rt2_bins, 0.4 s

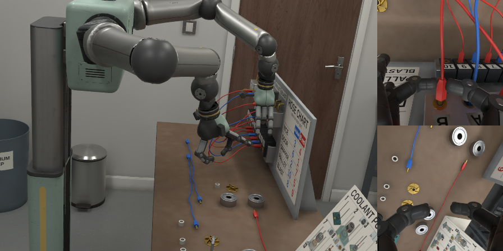R 432 -252 241, 28 15 -95, 82 49 31, 26, tips 0 -23 129, 23 101 131, 0 21 130, -23 103 129. L 641 180 213, 5 11 -99, 1 99 11, 8, tips 0 15 127, 23 -78 145, 0 -10 129, -23 -77 145. Base. Camera 243 -1570 818, 7 94 -34, 100 -4 9

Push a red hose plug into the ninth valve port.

0 128 128 128 128 128 128 203 128 128 128 128 128 128 128 128 128 128 128 128 133 126 132 128 124 129 255 128 128 128 128 128 128 128 128 128 128 128 128 128 128 128
